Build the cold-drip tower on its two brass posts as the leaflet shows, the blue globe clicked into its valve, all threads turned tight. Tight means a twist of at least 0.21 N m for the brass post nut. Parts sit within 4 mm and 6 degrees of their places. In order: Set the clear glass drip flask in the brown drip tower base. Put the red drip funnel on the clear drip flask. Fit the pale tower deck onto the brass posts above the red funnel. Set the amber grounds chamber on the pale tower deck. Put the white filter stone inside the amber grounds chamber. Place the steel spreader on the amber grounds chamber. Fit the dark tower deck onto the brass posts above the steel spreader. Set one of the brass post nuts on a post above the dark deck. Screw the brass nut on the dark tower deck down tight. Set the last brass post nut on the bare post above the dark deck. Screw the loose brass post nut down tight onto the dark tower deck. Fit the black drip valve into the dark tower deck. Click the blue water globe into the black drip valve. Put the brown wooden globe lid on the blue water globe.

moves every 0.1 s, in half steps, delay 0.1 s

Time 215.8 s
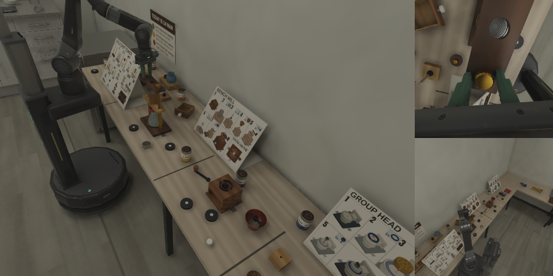C540 R428668583500600500450499413036e349566603

R497498500500394500500
R499500501500394500500
R499500501500394500500
R497498503500394500500
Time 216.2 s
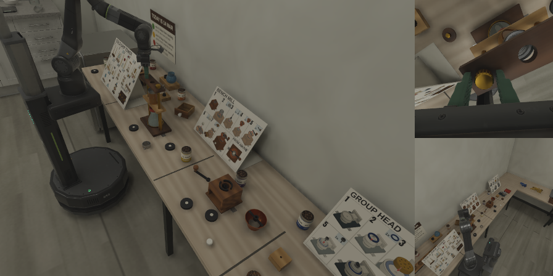C540 R428668583500600500516500401036e349566603

R497498503500392500500
R499498501500392500500
R497498500500394500500
R497498500501394499500
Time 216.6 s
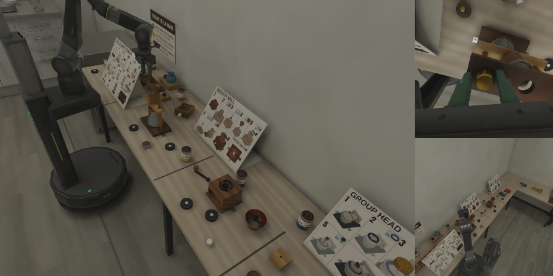C540 R428668583500600500587501451036e349566603

R496498501501394499500
R497498503499394499500
R499500501499392499500
R499500501500392500500
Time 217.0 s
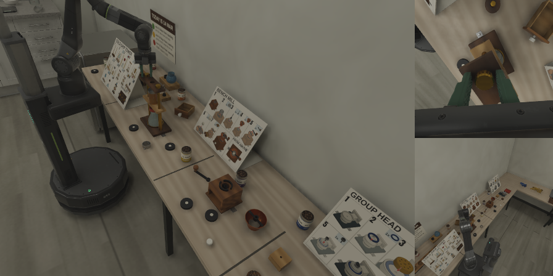C540 R428668583500600500597500526036e349565603

R497498500500394500500
R497498500500394500500
R496498501501400499500
R499498501501438499500
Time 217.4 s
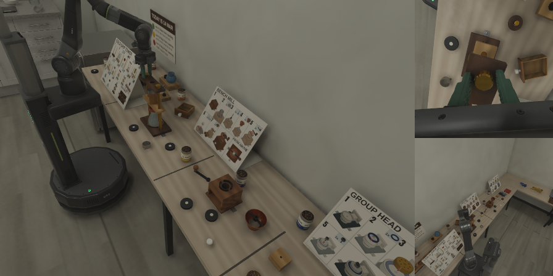C540 R428668583499600500549500587036e349566603

R499498501500478500500
hold
R496500501500500500464
hold
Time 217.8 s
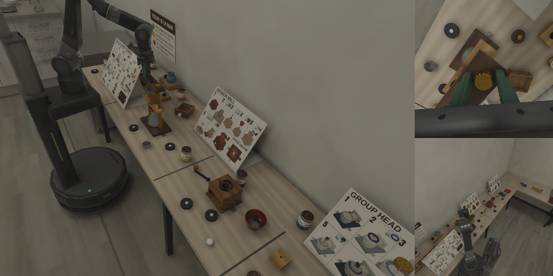C540 R428668583499600500523500597036e349566603

hold
R499498501
R499498501500508500500
R499498501500544500500
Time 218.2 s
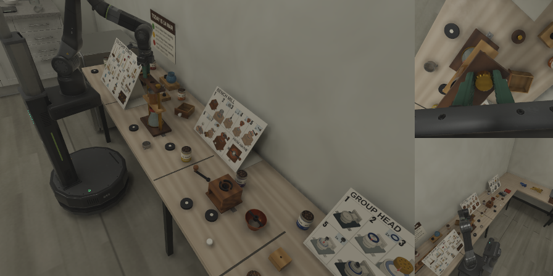C540 R428669583499600500523500597027e349566603

R499498501500584500500
R499498501500604500500
R499498501500606500500
R499498501500608500500
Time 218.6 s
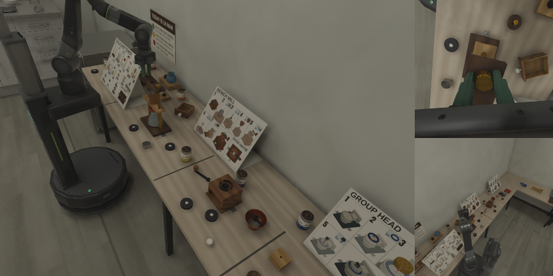C540 R428669583500600501568500573027e349566603

R499498501500608500500
R497498500499608501500
R497498500499608501500
R497498500499608501500
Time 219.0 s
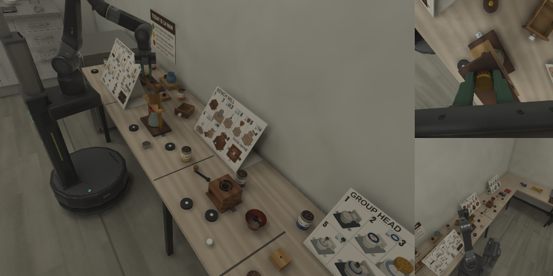C540 R428669583500600501600500503027e349566603

R496498501500608500500
R496498501500608500500
R496498501500608500500
R494498500500608500500
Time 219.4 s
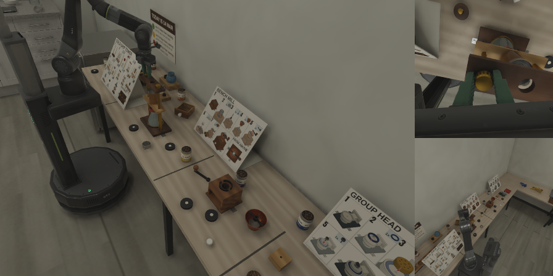C540 R428669583500600500572500431027e349565603

R494498500500608500500
R494498503500608500500
R494498503500608500500
R494498503501608501500
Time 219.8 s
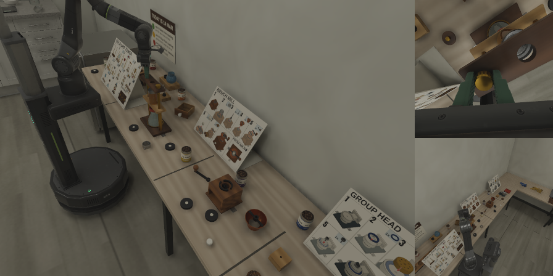C540 R428669582501600500511500401027e349565603

R494498503501608501500
R494498503501608501500
R494498503500604500500
R494498505500588500500
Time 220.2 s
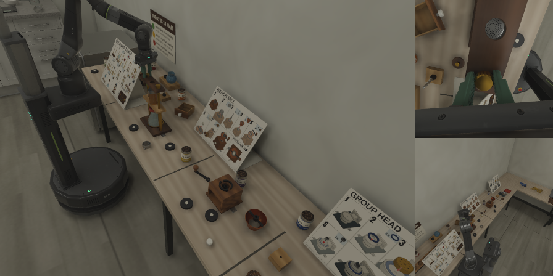C540 R428669582500600500437500423027e349566603

R494498505501568501500
R497498503501560501500
R497498500500558500500
R497498500500558500500
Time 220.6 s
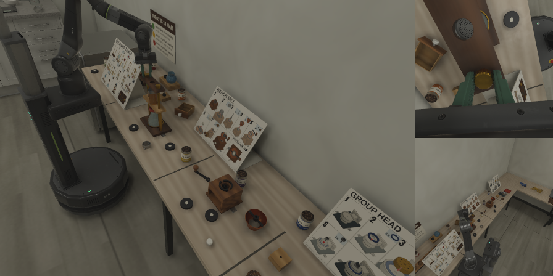C540 R428669583500600500403500476028e349566603

R496498501500558500500
R496498501500560500500
R496498501499556501500
R496498501499534501500
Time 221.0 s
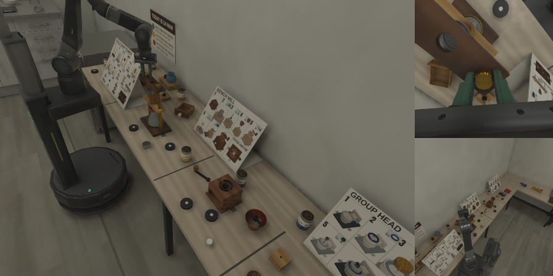C540 R428669583500600500402500518028e349566603

R496498501500514500500
hold
hold
R494498500500518500500
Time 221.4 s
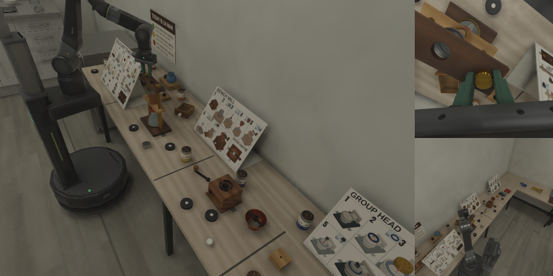C540 R428669583500600500406500533027e349566603

R494498500500534500500
R496498501500528500500
R496498501
hold
